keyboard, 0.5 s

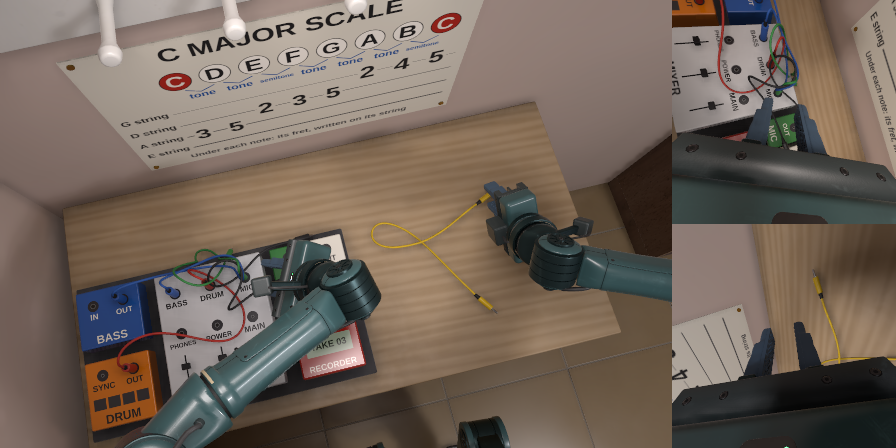R 253 906 303, -17 71 68, 28 70 -66, 26. L -117 861 161, -61 76 22, 21 -12 97, 28. Base. Camera 1039, -1 96 27, 100 1 0

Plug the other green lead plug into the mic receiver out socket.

L> a14 r8 w20 i11 q23 l14
